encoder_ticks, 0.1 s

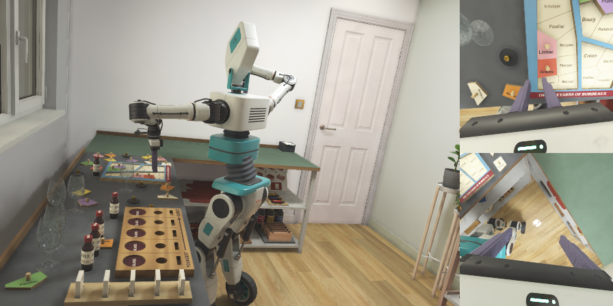R joints 18 124 12 115 -47 101 -152, 281 -373 423, 0 0 -100, 0 -100 0, 128. L joints 83 55 -101 115 -96 74 -69, 383 218 79, -6 -8 -100, 77 -63 0, 31. Torso joints 375. Base. Camera -868 1525 614, 51 -83 -22, -83 -54 13
2247,3457,2180,3360,1517,3192,315,128,2990,2674,897,3353,958,2891,1260,31,375,0,0,2048

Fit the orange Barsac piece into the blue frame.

2247,3458,2181,3360,1517,3192,315,128,2969,2764,897,3455,955,2874,1309,31,375,0,0,2048
